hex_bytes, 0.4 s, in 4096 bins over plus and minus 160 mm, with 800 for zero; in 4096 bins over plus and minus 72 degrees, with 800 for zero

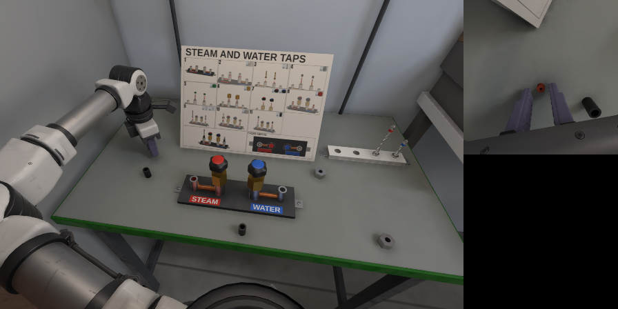R -241 486 494, 0 100 0, 55 0 -83, 25. Base. Head 8 46. Camera 515, 0 72 70, 100 0 0

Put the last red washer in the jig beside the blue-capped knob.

8047F8884800800800EFF800800800800800
